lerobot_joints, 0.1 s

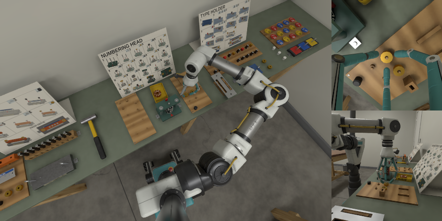R joints 120 66 -107 103 -80 91 -82, 505 -308 42, 0 1 -100, 47 -88 -1, 39, tips 0 -26 200, 22 12 200, -22 13 199. Torso joints 252. Camera 141 -29 869, 34 -12 -93, -35 -94 0
{"j1.pos": 119.8, "j2.pos": 65.8, "j3.pos": -106.9, "j4.pos": 102.8, "j5.pos": -80.5, "j6.pos": 91.4, "j7.pos": -82.2, "grip.pos": 22, "thumb_x.pos": 0.0, "thumb_y.pos": -26.1, "thumb_z.pos": 200.0, "index_x.pos": 22.4, "index_y.pos": 12.5, "index_z.pos": 199.5, "middle_x.pos": -22.2, "middle_y.pos": 12.9, "middle_z.pos": 199.4, "t1.pos": 251.5}

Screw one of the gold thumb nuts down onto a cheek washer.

{"j1.pos": 119.6, "j2.pos": 65.9, "j3.pos": -107.0, "j4.pos": 102.9, "j5.pos": -80.6, "j6.pos": 91.2, "j7.pos": -82.3, "grip.pos": 22, "thumb_x.pos": 0.0, "thumb_y.pos": -26.3, "thumb_z.pos": 200.1, "index_x.pos": 22.8, "index_y.pos": 12.6, "index_z.pos": 199.6, "middle_x.pos": -22.7, "middle_y.pos": 13.2, "middle_z.pos": 199.8, "t1.pos": 251.5}
